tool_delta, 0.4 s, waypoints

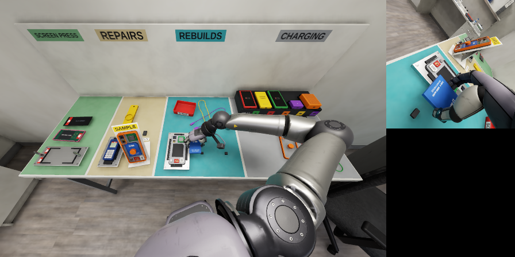R 10 555 290, 1 100 -1, -100 1 0, 52, tips 13 8 105, 20 72 106, 6 72 105, -8 36 47. Base. Head -21 55. Camera 626, 0 82 57, 100 0 0

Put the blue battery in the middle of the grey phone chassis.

R500584515500499501486t501512499i500495500m500494499r500499501 B499499499
